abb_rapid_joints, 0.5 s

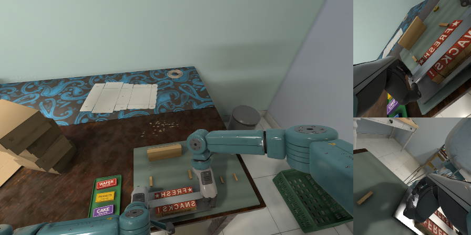R joints 61 27 -94 81 93 -88 -126, 325 -158 789, 0 0 -100, -100 0 0, 10, tips 17 29 107, 19 64 107, 6 45 62. L joints 40 24 -94 112 -3 -94 89, 326 72 789, 0 13 -99, -100 1 0, 10, tips 18 -30 106, 18 -64 107, 6 -45 63. Torso joints 363. Base. Camera 129 -14 1421, 69 -12 -72, -18 -98 0
T_ROB_R: MoveAbsJ [61.0,26.8,-94.0,80.7,93.2,-87.6,-126.2], vmax, fine, tool0;
T_ROB_R: g_MoveTo 9.9;
T_ROB_R: Set_thumb [17.5,29.4,106.8];
T_ROB_R: Set_index [18.8,64.0,107.3];
T_ROB_R: Set_middle [6.3,44.7,62.4];
T_ROB_L: MoveAbsJ [40.3,24.3,-94.2,112.2,-3.1,-93.9,88.9], vmax, fine, tool0;
T_ROB_L: g_MoveTo 9.8;
T_ROB_L: Set_thumb [17.9,-29.6,106.3];
T_ROB_L: Set_index [18.0,-64.3,107.5];
T_ROB_L: Set_middle [6.3,-44.6,63.1];
Set_torso [363.1];
Set_base [0.0,0.0,0.0];

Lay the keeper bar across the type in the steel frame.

T_ROB_R: MoveAbsJ [60.9,26.8,-93.9,80.1,93.2,-87.7,-126.9], vmax, fine, tool0;
T_ROB_R: g_MoveTo 0.0;
T_ROB_R: Set_thumb [18.8,39.6,102.5];
T_ROB_R: Set_index [20.3,53.4,101.5];
T_ROB_R: Set_middle [6.3,44.7,62.3];
T_ROB_L: MoveAbsJ [40.3,24.0,-94.0,111.8,-3.1,-93.8,88.8], vmax, fine, tool0;
T_ROB_L: g_MoveTo 0.0;
T_ROB_L: Set_thumb [18.1,-40.2,101.7];
T_ROB_L: Set_index [19.4,-54.9,103.1];
T_ROB_L: Set_middle [6.3,-44.7,63.2];
Set_base [-0.1,0.0,0.0];
